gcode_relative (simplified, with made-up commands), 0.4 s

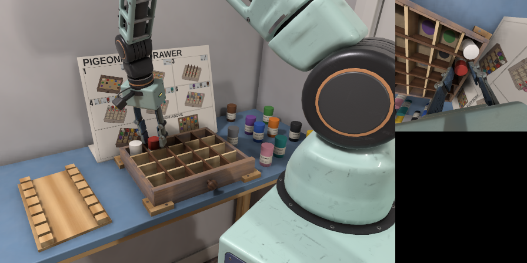R 562 -152 76, 7 -22 -97, 95 32 -1, 46. Camera -44 377 489, 57 -69 -44, -76 -65 2

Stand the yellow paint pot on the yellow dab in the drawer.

G91 G1 X-5.3 Y-5.5 Z34.0 A0.2 B0.4 C0.5 S46.2
